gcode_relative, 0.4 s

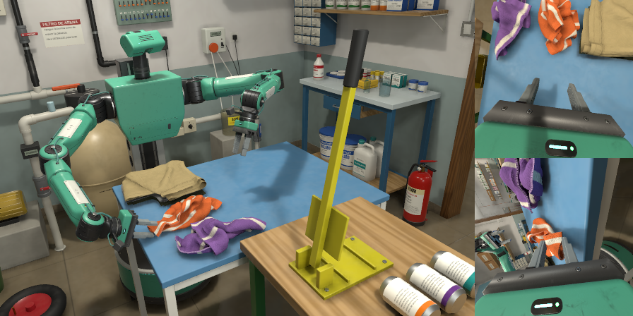R 745 -216 852, -10 90 -43, 4 -43 -90, 33. L 634 194 1000, 17 -41 -90, -98 0 -18, 60. Base. Camera 1854 -437 1586, -81 41 -41, 47 88 -5

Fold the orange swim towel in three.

T1 G91 G1 X-0.8 Y9.5 Z-0.4
